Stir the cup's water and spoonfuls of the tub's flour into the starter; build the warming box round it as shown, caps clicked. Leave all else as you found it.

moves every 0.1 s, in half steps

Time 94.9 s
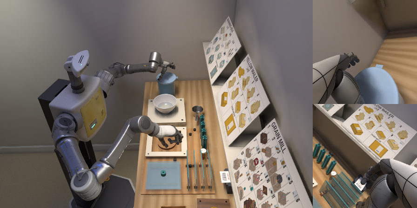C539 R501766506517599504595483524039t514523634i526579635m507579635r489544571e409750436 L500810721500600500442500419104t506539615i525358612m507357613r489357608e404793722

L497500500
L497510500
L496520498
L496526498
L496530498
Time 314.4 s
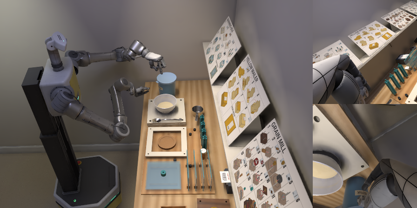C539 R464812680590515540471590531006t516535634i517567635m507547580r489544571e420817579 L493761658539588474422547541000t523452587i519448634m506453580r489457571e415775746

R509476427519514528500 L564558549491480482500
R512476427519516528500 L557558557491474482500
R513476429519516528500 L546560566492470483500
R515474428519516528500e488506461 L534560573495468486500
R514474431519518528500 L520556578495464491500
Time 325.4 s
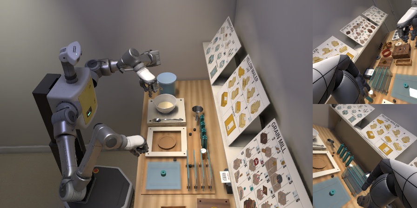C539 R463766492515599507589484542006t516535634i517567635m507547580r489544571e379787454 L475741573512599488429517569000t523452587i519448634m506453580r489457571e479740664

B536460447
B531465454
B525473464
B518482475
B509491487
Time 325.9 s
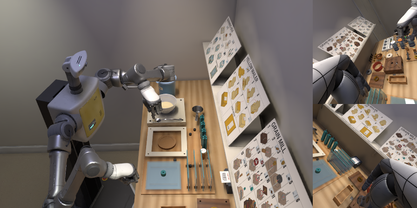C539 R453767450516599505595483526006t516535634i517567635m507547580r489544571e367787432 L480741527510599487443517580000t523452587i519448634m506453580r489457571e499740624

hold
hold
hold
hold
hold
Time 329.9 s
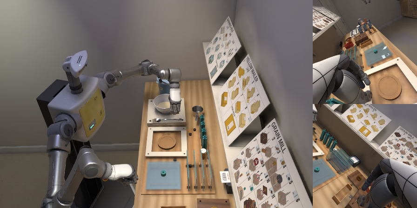C539 R453766449516599505595483525006t516535634i517567635m507547580r489544571e366788431 L505802609489599497488501599014t516464633i524434635m506433635r489431631e462779703

L508566585501510502500t499503501i500498500m500499500
L510570581503512500500
L508574575503512500500m500497501
L505572562503510500500i500498501
L504566548503510500500
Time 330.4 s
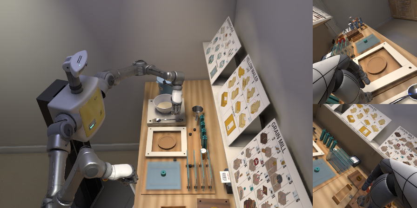C539 R453766449516599504595483525006t516535634i517567635m507547580r489544571e366788431 L508822630488599499498501600018t516466634i525432635m506432635r489431631e450783711

L502554532503508500500
L499538518
L499520508502502499500
L498506504
hold
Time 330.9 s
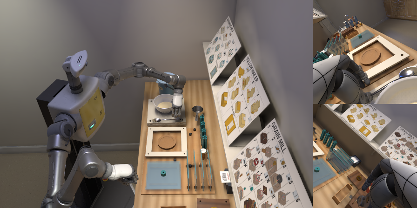C539 R453766449516599504595484525006t516535634i517567635m507547580r489544571e366787431 L509831635488599500502500600018t516466634i524432636m506432635r489431631e448786711

L497498500500500500500
hold
L500508500
L500524500
L497534500
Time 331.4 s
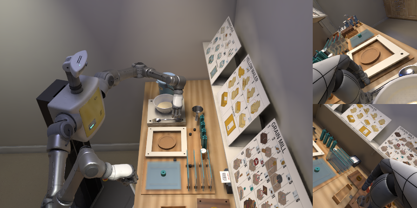C539 R453766449516599504595484525006t516535634i517567635m507547580r489544571e366787431 L509834635488599500502500600018t516466634i524432636m506432635r489431631e448788710

L497534500
L497534500
L498534501
L498524501
hold
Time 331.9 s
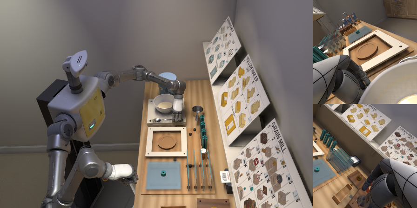C539 R453766449516599504595484525006t516535634i517567635m507547580r489544571e366787431 L509842635488599500502500600018t516466634i524432636m507433634r489431631e447792709

hold
hold
L497500502m500499502
L497498502t500498500i500502500r500502500
L498498501t501495500i500506500m500503501r500505500
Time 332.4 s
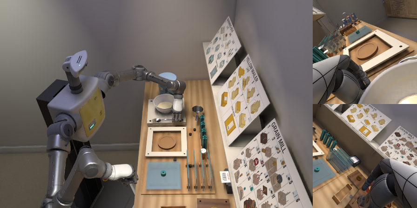C539 R453766449516599504595484525006t516535634i517567635m507547580r489544571e366788431 L509842635488599500502500600017t516466634i524433636m506433635r489432631e447792709

Lm500505500r500505500
Lt501496500i500506500m500505500r500505500
Lt501496500i500506500m500505500r500505500
Lt501496500i500506500m500504500r500505500
Lt500498500i500502499m500505500r500505500
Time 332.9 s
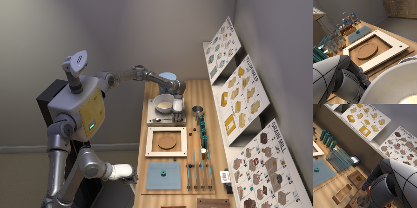C539 R453766449516599504595484525006t516535634i517567635m507547580r489544571e366787431 L509842635488599500502500600005t517461634i525440636m506439635r489439632e447792709

Lt500499500i500503499m500499500r500505500
Lt501494498i499505498m500500499r500506500
Lt501488496i499508498m500501499r500502499
Lt502484495i498509497m500503499r500503499
Lt502485495r500503499
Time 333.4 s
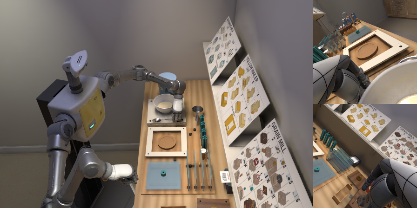C539 R453766449516599504595484525006t516535634i517567635m507547580r489544571e366787431 L509842635488599500502500600003t517460634i525442636m507441635r488443632e447792709

Lt501486495r500502499
Lt501487495r500503499
Lt501487496
Lt501487496
Lt501487496
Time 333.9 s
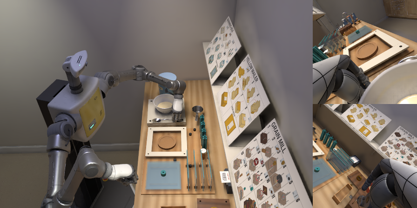C539 R453766449516599504595484525006t516535634i517567635m507547580r489544571e366787431 L509842635488599500502500600003t517460634i525442636m507441635r488444632e447792709

Lt501486495
Lt501486495
Lt501486496
Lt501487496
Lt501487496
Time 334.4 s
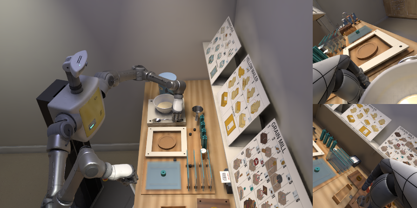C539 R453766449516599504595484525006t516535634i517567635m507547580r489544571e366787431 L509842635488599500502500600003t517460634i525442636m507441635r488444632e447792709

Lt501487496r501503498
L497498500t501486496
Lt501486496
L497500500t501486495r500501499
Lt501487495
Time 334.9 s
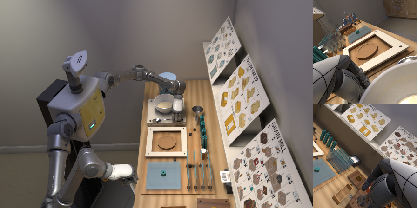C539 R453766449516599504595484525006t516535634i517567635m507547580r489544571e366787431 L509842635488599500502500600002t517460635i525442636m507441635r489444631e447792709

Lt501487495
Lt501487496r500501500
L497490500t502481493i498512495m500504498
L497476500t502479492i498513495r500502499
L498464501t502478492i498514495m499505498r500503499
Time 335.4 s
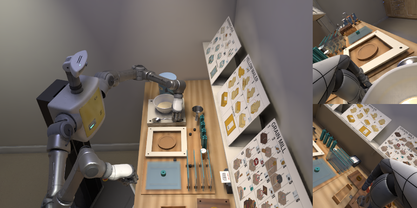C539 R453766449516599504595484525006t516535634i517567635m507547580r489544571e366787431 L509841635488599500502500600002t517460634i525442636m507441635r489443631e447791709

L498458501t502478492
L498458501t502478492
L499466498t502478491
L499478498t502478491
L498490501t502478491
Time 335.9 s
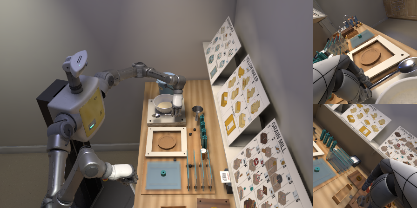C539 R453766449516599504595484525006t516535634i517567635m507547580r489544571e366787431 L509832634488599500502500600002t517460634i526442636m506441635r489444632e448786710

Lt502479491i496514494
Lt502479492m500505497
Lt502479492
Lt502478491e507484502
Lt502478492e514446512
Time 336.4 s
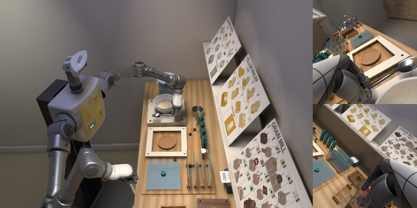C539 R453766449516599504595484525006t516535634i517567635m507547580r489544571e366787431 L509831635488599500502500600002t517460634i525442636m506442634r489444631e448785711

Lt502478492e517424515
Lt502478492e519418511
Lt502478491e519422505
Lt502478491e518428501
Lt502478491e518438496
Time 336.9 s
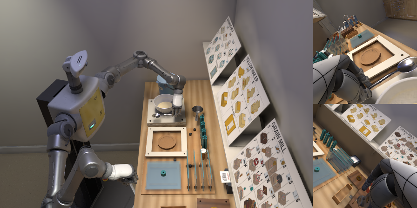C539 R453766449516599504595484525006t516535634i517567635m507547580r489544571e366787431 L509831635488599501502500600002t517460634i525442636m506442634r489444631e453763714

Lt502479492e515456493
Lt502479492m500505498
Lt502479492
Lt502479492
Lt502479492
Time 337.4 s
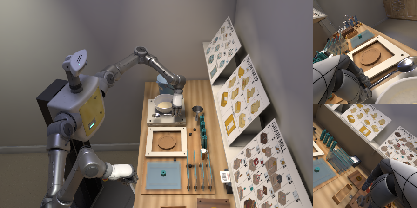C539 R453766450516599504595484525006t516535634i517567635m507547580r489544571e366787432 L509831635488599500502500600002t517460634i525442636m506442635r489444631e454757713

Lt502479492
L498490501500496500500t502479492
L499476506499490498500t502479492
L503464510499484498500t502479492
L509456515497478500500t502479492
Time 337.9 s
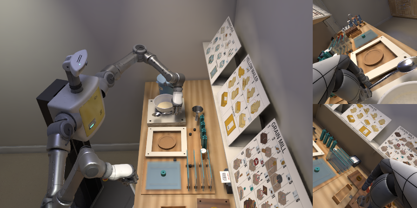C539 R453766449516599504595484525006t516535634i517567635m507547580r489544571e366787431 L509827636488599499495500600002t517460634i525442636m506442635r489444631e452753715

L518458519496472498500t502479492
L530464525495466496500t502479492
L541476529495464496500t502479492
L547488532498464497500t501479492
L555496531498464497500t501479492
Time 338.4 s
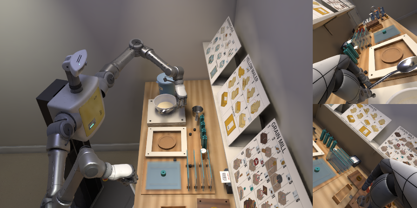C539 R453766449516599504595483525006t516535634i517567635m507547580r489544571e366787431 L518819641492599492468504595002t517460634i525442636m506442635r489444631e447744717

L560502532495464496500t501479492
L566508530495464496500t501479492
L572514528496464495500t501479492
L578520525498466494500t501479492
L583524522495466494500t501479492
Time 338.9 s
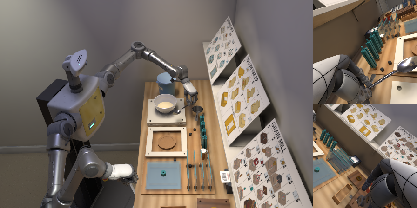C539 R453766450516599504595484525006t516535634i517567635m507547580r489544571e366787431 L539822650498599486436509576002t517460634i525442636m506442635r489444631e450750716

L586530516494464492500t501479492
L591536513497464492500t501479492e539554472
L594536503497466492500t501479492e549558462
L593538493497468492500t501479492
L592538484498470494500t501479492
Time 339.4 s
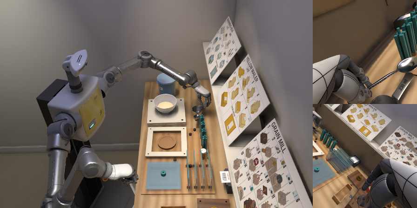C539 R453766450516599504595484525006t516535634i517567635m507547580r489544571e366787431 L562831652506598482417515554002t517460634i525442636m506442635r489444631e461765707

L593538476499472496500t501479492
L591534467499474496500t501479492
L589534461500474497500t501479492
L580528463502478499500t501479492m500505497
L569522464502482499500t501479492
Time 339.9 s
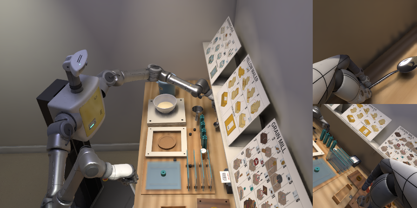C539 R453766449516599504595484525006t516535634i517567635m507547580r489544571e366787431 L590842644511598482406516530002t517460634i525442636m506442635r489444631e477781686

L552516469503484498500t501479492
L534510479503488498500t501479492
L517506486t501479492
L505502494502498499500t501479492
Lt501479492
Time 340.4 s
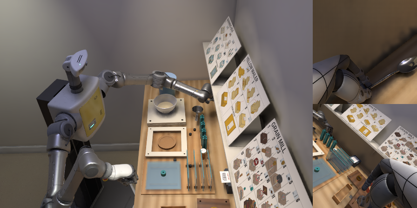C539 R453766449516599504595484525006t516535634i517567635m507547580r489544571e366787431 L599845639513598485404516522002t517460634i525442636m507442634r489444631e483784674

Lt501479492
Lt501479492
Lt501479492
L497496500t501479492
Lt501479492
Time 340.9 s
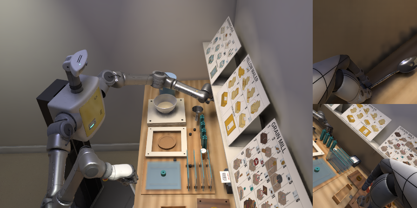C539 R453766449516599504595484525006t516535634i517567635m507547580r489544571e366787431 L599845639513598485404516522002t517460634i525442636m507442634r489444631e483784674

L497494500t501479492
Lt501479492
Lt501479492
Lt501479492
L497500500t501479492
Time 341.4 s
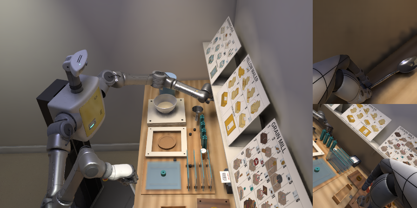C539 R453766449516599504595484525006t516535634i517567635m507547580r489544571e366787431 L599845639513598485404516522002t517460634i525442636m507442634r489444631e483784674

L494510499500500497500t501479492
L494520499501502494500t501479492
L496522501t501479492
L496518501t501479492
L496508501t501479492
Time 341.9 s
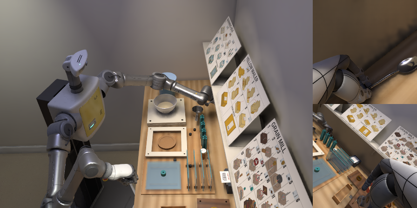C539 R453766449516599504595484525006t516535634i517567635m507547580r489544571e366787431 L599849639516598485404519523002t517460634i525442636m507442634r489444631e482787673

Lt501484495i498511496m500504499r500502499
L496498501t500495499i499504499m500501500r500501500
Lt500501500i500499500m500499500r500499500
hold
Li500499499m500499499r500499500
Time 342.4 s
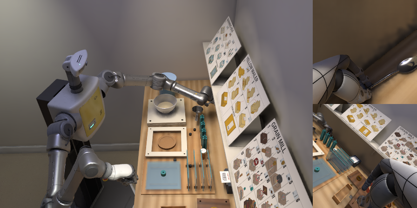C539 R453766449516599504595484525006t516535634i517567635m507547580r489544571e366787431 L598850639516598485404519523004t517461635i525440637m507440635r489443632e482787673

Lt500501500r500499500
Lt499503500i499497500m500497500r500496500
Lt499508499i500492499m500493500r500491500
Lt498512500i499488499m500491501r500488500
Lt498512500i500492500
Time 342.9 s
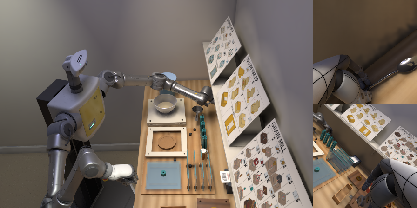C539 R453766449516599504595484525006t516535634i517567635m507547580r489544571e366787431 L598850639516598485404519523016t516465633i525433635m507434635r489434632e482787673

Lt498510500i500497500
hold
Lt499506501
Lt499504501i500501500
hold
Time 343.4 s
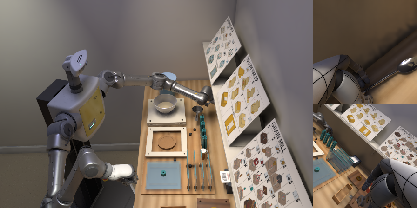C539 R453766449516599504595484525006t516535634i517567635m507547580r489544571e366787431 L598850639516598485404519523026t515472633i525430635m507430635r489430632e482787673

Lt499503501
Lt499502502
L498498501
L497486502t500502501
L492468503500502497500t499504500i500497500m500497500r500497500
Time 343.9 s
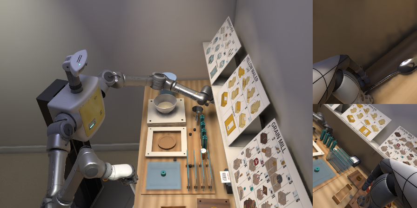C539 R453766449516599504595484525006t516535634i517567635m507547580r489544571e366787431 L598849639515598485404518523027t515473635i525430635m507430635r489430632e482787673

L480452510501508492500t499504499i500494500m500494500r500494500
L466446519499516486500t499506499i500491500m500491500r500491500
L445452533499522486500t499508499i500489500m500489500r500489500e461464581
L427456546503526490500t498509500i500489500m500489500r500489500e453444590
L419458555505528496500t498510500i500489500m500489500r500489500e449432585
